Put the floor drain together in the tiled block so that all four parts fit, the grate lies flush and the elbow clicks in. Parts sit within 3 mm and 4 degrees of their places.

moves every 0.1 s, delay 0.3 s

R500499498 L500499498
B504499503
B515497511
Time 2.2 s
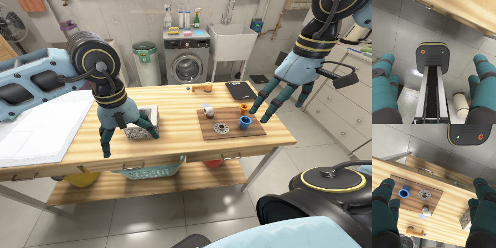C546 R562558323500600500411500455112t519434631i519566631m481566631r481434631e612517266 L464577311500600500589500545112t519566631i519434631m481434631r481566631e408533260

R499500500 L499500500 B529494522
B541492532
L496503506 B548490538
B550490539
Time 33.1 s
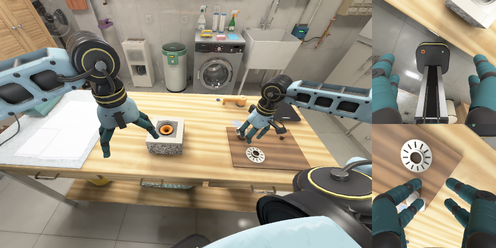C546 R571612341499600501411500455034t519475631i519525631m481525631r481475631e616539281 L464576311500600500589500545112t519566631i519434631m481434631r481566631e407533260

R509538496500500499500
R503524497
hold
hold
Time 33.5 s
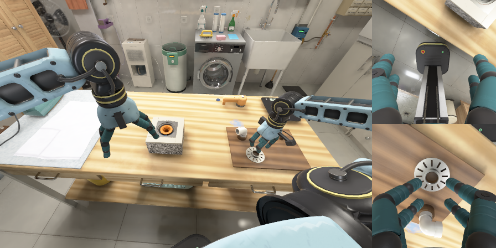C546 R582625338499600500411499455034t519475631i519525631m481525631r481475631e617538278 L464576311500600500589500545112t519566631i519434631m481434631r481566631e407533260

hold
R500500499
hold
R500501499
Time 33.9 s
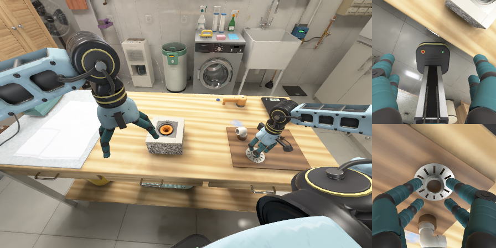C546 R583632338500600500411500455034t519475631i519525631m481525631r481475631e617539280 L464576311500600500589500545112t519566631i519434631m481434631r481566631e407533260

R499506499
R499511500
R499515500
R500516500
R500514499
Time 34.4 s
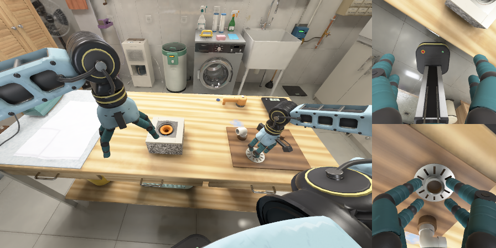C546 R583633338500600500411500455034t519475631i519525631m481525631r481475631e617539280 L464576311500600500589500545112t519566631i519434631m481434631r481566631e407533260

R499510499
R500506499
hold
hold
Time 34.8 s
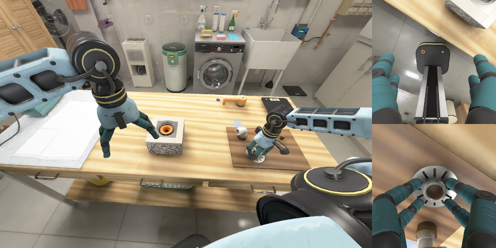C546 R583638338500600500411500455034t519475631i519525631m481525631r481475631e616541282 L464576311500600500589500545112t519566631i519434631m481434631r481566631e407533260

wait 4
R499499499
hold
hold
Rt500505500i500495500m500495500r500505500
R499499498
Rt500505500i500495500m500495500r500506500
Rt500505500i500495500m500495500r500506500
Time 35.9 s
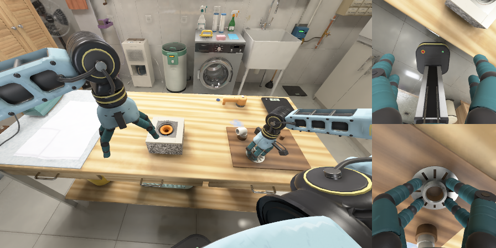C546 R583639338500600500411500455034t519475631i519525631m481525631r481475631e616542283 L464576311500600500589500545112t519566631i519434631m481434631r481566631e407533260

Rt500505500i500495500m500495500r500505500
Rt500505500i500495500m500495500r500505500
Rt500505500i500495500m500500499r500501500
Rt500503499i500494498m500493498r500507498
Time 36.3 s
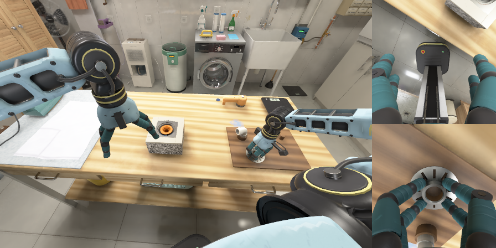C546 R583639338500600500411500455021t519482631i519519631m481519631r481482631e616542283 L464576311500600500589500545112t519566631i519434631m481434631r481566631e407533260

Rt500509496i500484493m500483493r500517493
Rt500511495i500482492m500480492r500520491
R500496499
R499491499
R499483499
R499473499
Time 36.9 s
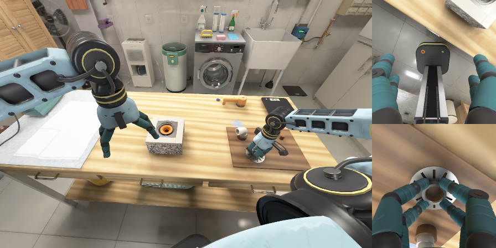C546 R583639338500600500411500455012t519486630i519515631m481516631r481485631e616542283 L464576311500600500589500545112t519566631i519434631m481434631r481566631e407533260

R497461499
R493449501t499510496i500482492m500481492r500519492
R482444503t499511495i500480490m500479490r500521490
R467444506t499513494i500478489m500477489r500524488e500505503
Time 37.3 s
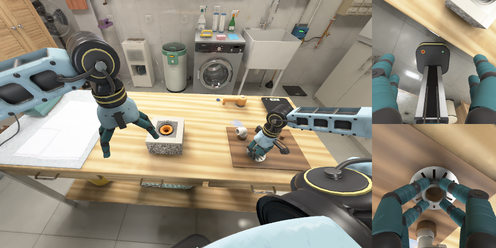C546 R583635338500600500411500455012t519486630i519515631m481516631r481485631e616540281 L464576310500600500589500545112t519566631i519434631m481434631r481566631e407533259

R451451509t499514493i500477488m500476488r500525487
R439461512
R430472514t499513494
R426481515
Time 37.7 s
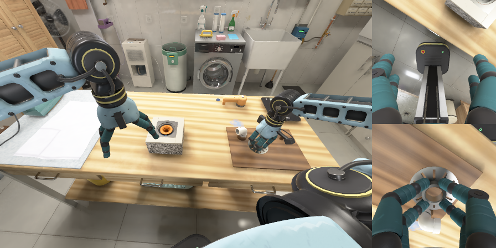C546 R579620339500600501411500455012t519487630i519514630m481515631r481485631e617537278 L464576311500600500589500545112t519566631i519434631m481434631r481566631e407533260

R424488515
R423493515
R422496515
R421497515e444537554
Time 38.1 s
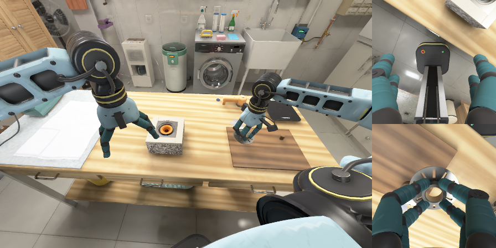C546 R557609344501600500411501455011t519487630i519514630m481515631r481485630e611549294 L464576311500600500589500545112t519566631i519434631m481434631r481566631e408533260

R421498515
R422498515
R422499514
R422499514
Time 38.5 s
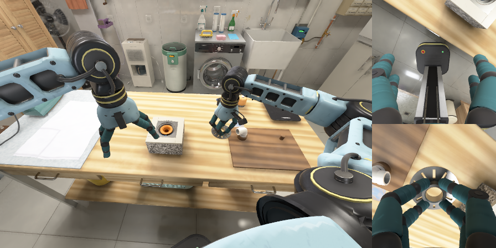C546 R537608349500600500411500455011t519487630i519514630m481515631r481485630e601559307 L464576310500600500589500545112t519566631i519434631m481434631r481566631e408533259

R422499514
R423499515
R427499514
R435500512
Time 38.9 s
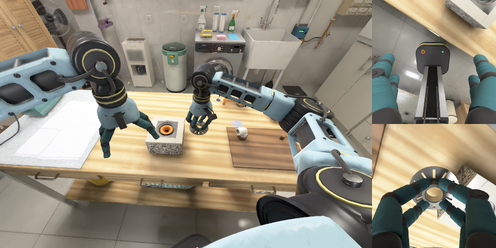C546 R513608354500600499411500455011t519487630i519514630m481515631r481485630e580566320 L464576310500600500589500545112t519566631i519434631m481434631r481566631e408532259

R446502509501500501500
R459504507
R473504505
R485503503
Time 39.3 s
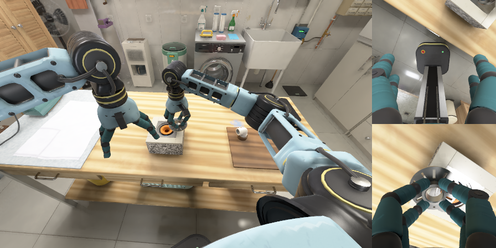C546 R489608359501600499411500455011t519487630i519514630m481515631r481485630e554567326 L464576310500600500589500545112t519566631i519434631m481434631r481566631e408532259

hold
hold
hold
hold
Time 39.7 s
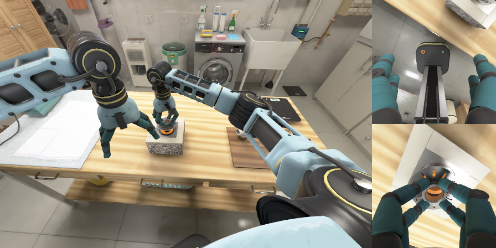C546 R481610361500600499411500455011t519487630i519514630m481515631r481485630e548567326 L464576310500600500589500545112t519566631i519434631m481434631r481566631e408532259

R500507498501500501500
R500515498501500502500
R501520498
R501519498t499512495i501477489m501475488r501524488
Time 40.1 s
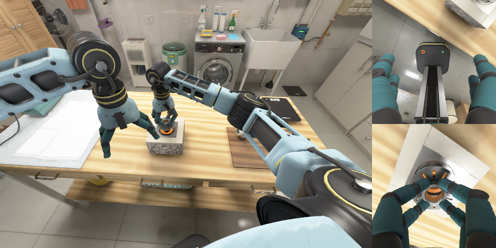C546 R480610361500600500411500455011t519487630i519514630m481515631r481485630e547567326 L464576310500600500589500545112t519566631i519434631m481434631r481566631e408532259

R501515498
R500511499
R500508499
R500506499
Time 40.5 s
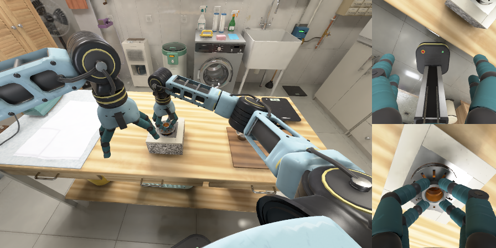C546 R480616361498600501411499455011t519487630i519514630m481515631r481485630e548569325 L464576310500600500589500545112t519566631i519434631m481434631r481566631e408532259

R500504498
R500503498
hold
hold
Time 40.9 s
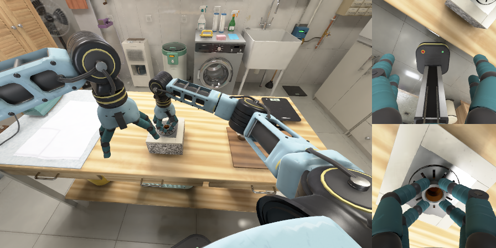C546 R480619361498600501411499455011t519487630i519514630m481515631r481485631e549570325 L464576310500600500589500545112t519566631i519434631m481434631r481566631e408532259

hold
Rt499509497i501482492m501481492r501519492
R500498499t500503499i500494498m500493498r500507498
Rt500499500i500501500m500501500r500499500
Rt500497500i500503500m500503500r500497500
Rt500495500i500504500m500505500r500495500
Rt499483501i500516500m500516500r500484500
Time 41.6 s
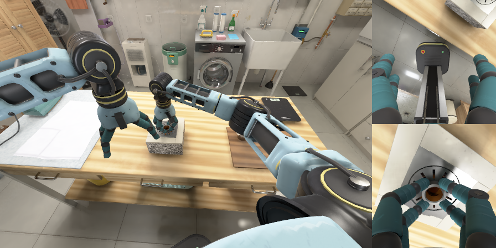C546 R480619361498600501411499455013t519486630i519515631m481516631r481484631e549571325 L464576310500600500589500545112t519566631i519434631m481434631r481566631e408533259

Rt499483500i500518499m500516499r500483499
Rt500489500i500512500m500510500r500489500
Rt500497500i500504500r500496500
R500498499
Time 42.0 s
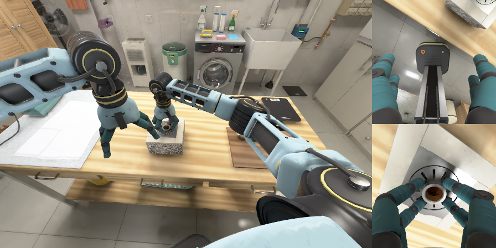C546 R480619361498600501411499455034t519474631i519525631m481526631r481475631e549570325 L464576310500600500589500545112t519566631i519434631m481434631r481566631e408532259

R501493498
R502487498501499500500r500501500
R508478499501496501500
R516472499501491501500
R530472500501485502500
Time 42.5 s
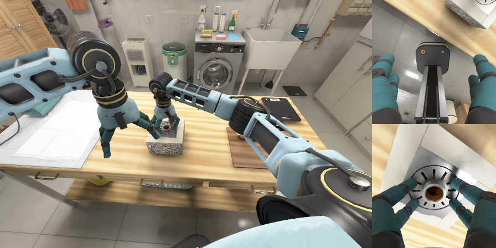C546 R480619361498600501411499455048t519468631i519532631m481533631r481467631e549570325 L464576310500600500589500545112t519566631i519434631m481434631r481566631e408532259

R543476500501480502500
R553483500501476503500
R558489500501475503500
R560494500501474503500
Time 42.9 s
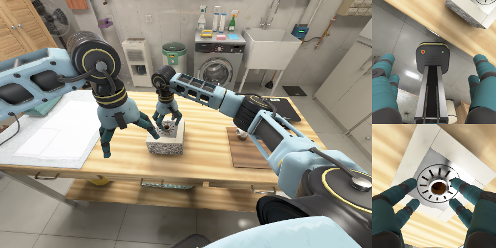C546 R484612361497600502414498448048t519468631i519532631m481533631r481468631e553568326 L464576310500600500589500545112t519566631i519434631m481434631r481566631e408532259

R560497500502474503500
R560499500502474503500
R561499500502474503500
R561499500501474503500
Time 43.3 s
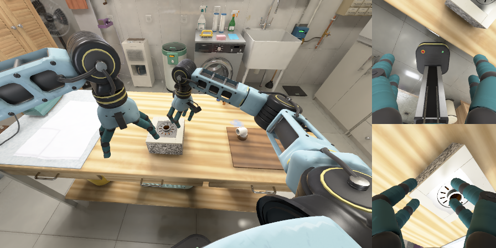C546 R500607362493600502430497429048t519468631i519532631m481533631r481468631e570567324 L464576310500600500589500545112t519566631i519434631m481434631r481566631e408533259

R561499500501474502500
R560499501501474503500
R560499501502474503500
R560499501502474503500
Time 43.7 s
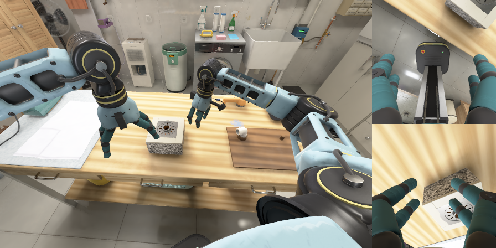C546 R518607362488599502452496412048t519468631i519532631m481533631r481468631e586564318 L464576310500600500589500545112t519566631i519434631m481434631r481566631e408533259

R560499500502474503500
R560499500502474503500
R560499500502474503500
R560501501502474503500
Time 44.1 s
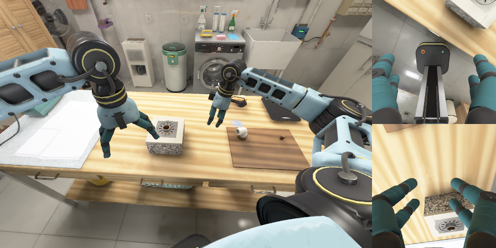C546 R536607363485599500478496403048t519468631i519532631m481533631r481468631e599560309 L464576310500600500589500545112t519566631i519434631m481434631r481566631e408533259

R559505501502474502500
R552513501502477502500
R543520500502481502500
R530524499
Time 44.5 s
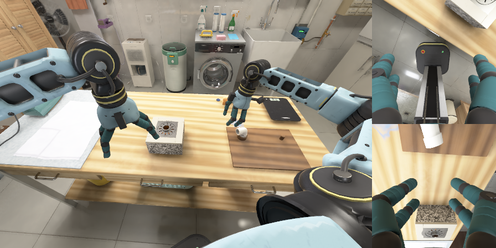C546 R556608363481598497508498400048t519468631i519532631m481533631r481468631e608553299 L464576310500600500589500545112t519566631i519434631m481434631r481566631e407533259

R518524499501493500500
R509517499
hold
hold
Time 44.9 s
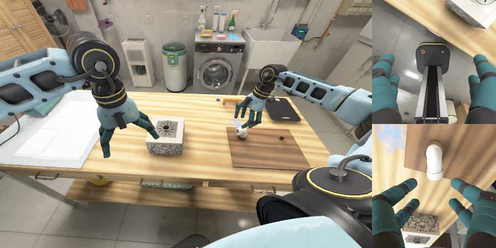C546 R568613363480598494526500404048t519468631i519532631m481533631r481468631e610551296 L464576310500600500589500545112t519566631i519434631m481434631r481566631e407533260

hold
hold
R500507500500501500500
R500515502
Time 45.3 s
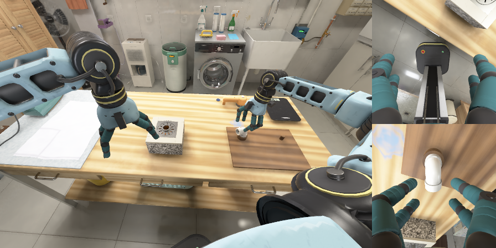C546 R571617363480598494529500404048t519468631i519532631m481533631r481468631e610551296 L464576310500600500589500545112t519566631i519434631m481434631r481566631e407533259

R500524502
R500528501
R500526499
R500521499
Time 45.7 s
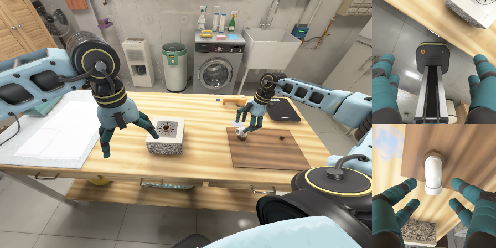C546 R571620364480598494529500404048t519468631i519532631m481533631r481468631e610552297 L464576310500600500589500545112t519566631i519434631m481434631r481566631e407533260

R499513498
hold
hold
hold
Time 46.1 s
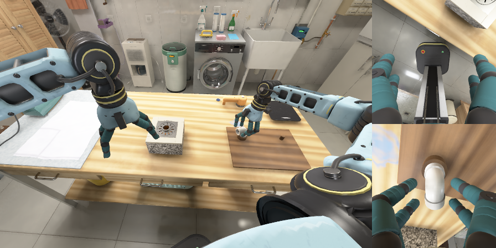C546 R571628364480598494528500404048t519468631i519532631m481533631r481468631e609554298 L464576310500600500589500545112t519566631i519434631m481434631r481566631e407533259

hold
Rt500505500i500495500m500495500r500505500
hold
Rt500505500i500495500m500495500r500505500
Rt500505500i500495500m500495500r500505500
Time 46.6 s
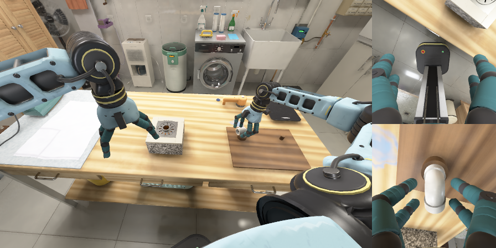C546 R571629364480598494528500404048t519468631i519532631m481532631r481468631e609555298 L464576310500600500589500545112t519566631i519434631m481434631r481566631e407533259

Rt500505500i500495500m500495500r500505500
Rt500505500i500495500m500495500r500505500
Rt500505500i500495500m500495500r500505500
Rt500505500i500495500m500499500r500501500
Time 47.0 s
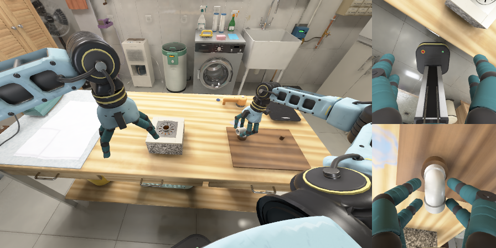C546 R571629364480598494528500404035t519475631i519526631m481526631r481474631e609555298 L464576310500600500589500545112t519566631i519434631m481434631r481566631e407533259

Rt500505500i500495500
Rt500505498i500492498m500490497r500509497
Rt500516493i500475489m500472488r500528488
Rt500521490i500467483m500464483r500536483
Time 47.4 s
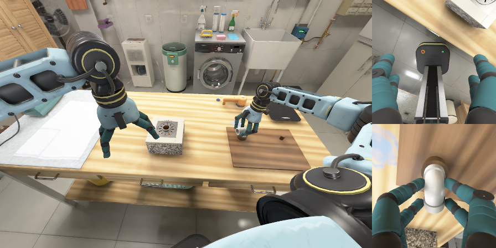C546 R571629364480598494528500404025t519480631i519522631m481525632r481476632e609555298 L464576310500600500589500545112t519566631i519434631m481434631r481566631e407533259

Rr500534484
R500494499
R500488499
R500478499
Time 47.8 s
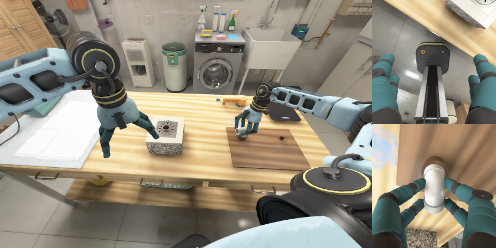C546 R571629364480598494528500404021t519483630i519520631m481523631r481478631e609555298 L464576310500600500589500545112t519566631i519434631m481434631r481566631e407533259

R498468498
R493455498
R486447497
R470445497t500522490i500464480m500462480r500537481
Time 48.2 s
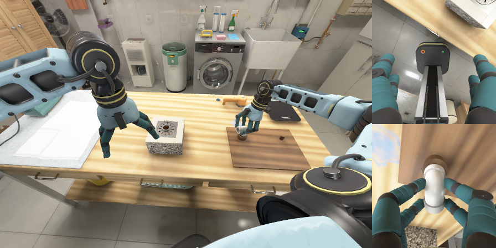C546 R571624364480598495528500404021t519483630i519520631m481523631r481478631e609553297 L464576310500600500589500545112t519566631i519434631m481434631r481566631e407533259

R454450496t500524488i500461476m500459476r500540477
R439460496t500527485i500458472m500456472r500543473
R430469496e476514530
R425479496e469516534
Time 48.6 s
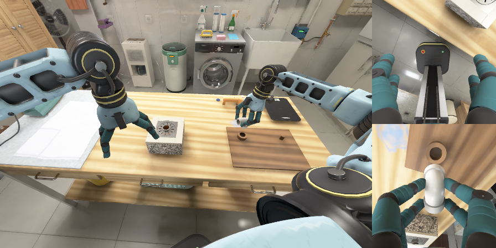C546 R566610364480598495528501404021t519483630i519520631m481522631r481478631e609552297 L464576310500600500589500545112t519566631i519434631m481434631r481566631e407533260

R422486495t499526486e464517535
R421492495
R420495495
R419497495
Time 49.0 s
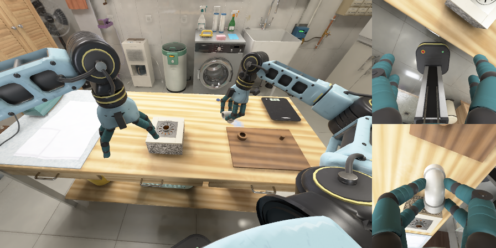C546 R545601363481598494528500404020t519483630i519520631m481522631r481479631e604556305 L464576310500600500589500545112t519566631i519434631m481434631r481566631e408533259

R419498494
R419499494
R420499494
R421499494
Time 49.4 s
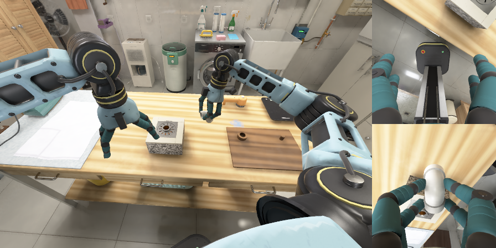C546 R521600363481598494528500404020t518483630i519519631m481522631r481479631e591561315 L464577310500600500589500545112t519566631i519434631m481434631r481566631e408533259

R422499495
R429501495
R439504495
R453508496
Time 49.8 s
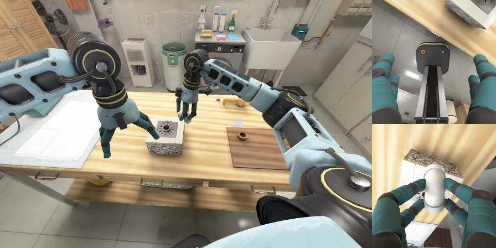C546 R497600362481598494528500404020t518483630i519519631m481522631r481479631e573564323 L464577310500600500589500545112t519566631i519434631m481434631r481566631e408533259

R467510497
R481509498
hold
hold
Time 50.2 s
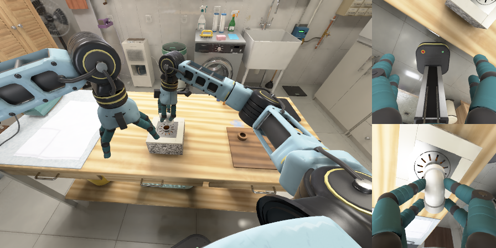C546 R479601361481598494528500404020t518483630i519519631m481522631r481479631e556565327 L464577310500600500589500545112t519566631i519434631m481434631r481566631e408533259

hold
hold
R500500499
R501502499499500501500
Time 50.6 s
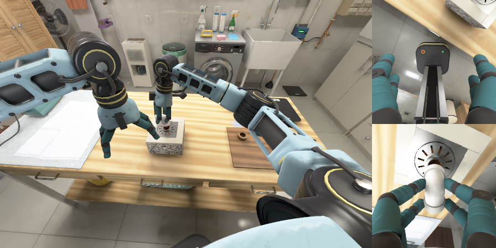C546 R476603361480598494528500404020t518483630i519519631m481522631r481479631e552565327 L464577310500600500589500545112t519566631i519434631m481434631r481566631e408533259

R501504499499501502500
R502506499498501503500
R501506499
R501507499
R500508499
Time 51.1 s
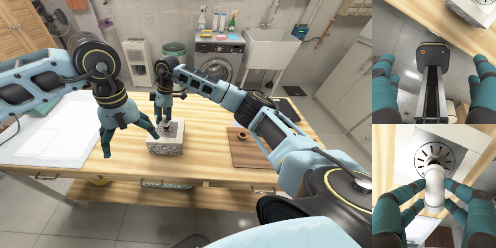C546 R476605361479598494528500404020t518483630i519519631m481522631r481479631e553566326 L464577310500600500589500545112t519566631i519434631m481434631r481566631e408533259

R500508499
R500508499
R500507499
R500507499
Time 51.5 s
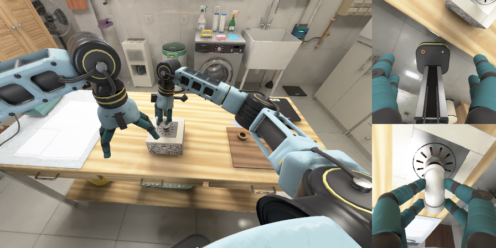C546 R476607361478597493527499404020t518483630i519519631m481522631r481479631e553567326 L464577310500600500589500545112t519566631i519434631m481434631r481566631e408533259

R500508499
R500509499
R500508499
R501507498
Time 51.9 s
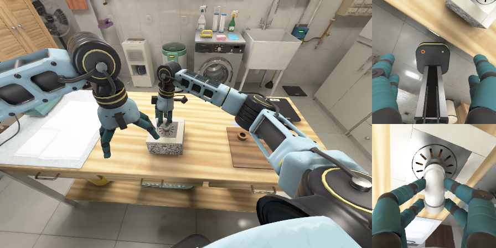C546 R476609361478597493527499404020t518483630i519520631m481522631r481479631e553568326 L464577310500600500589500545112t519566631i519434631m481434631r481566631e408533260

R501509499
R501511499
R500512499
R501512499
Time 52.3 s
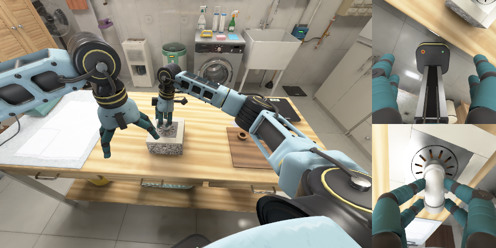C546 R476611361477597493527500404020t518483630i519519630m481522631r481479631e553569326 L464577310500600500589500545112t519566631i519434631m481434631r481566631e408533260

hold
hold
R501506500t500521490i500467482m500465482r500535482
R501501499t500507498i500488496m500487496r500513496
